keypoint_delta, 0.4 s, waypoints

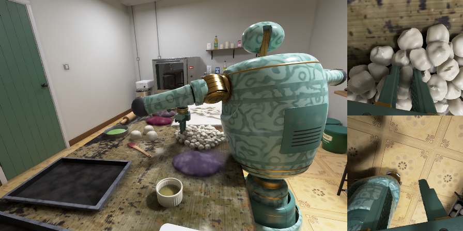R 679 309 1131, 0 100 0, 97 0 22, 40. L 34 408 928, -2 100 0, 51 1 86, 18. Base. Camera 445, -2 31 95, 100 6 0

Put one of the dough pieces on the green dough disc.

R500500500 L500485501498500494502500502
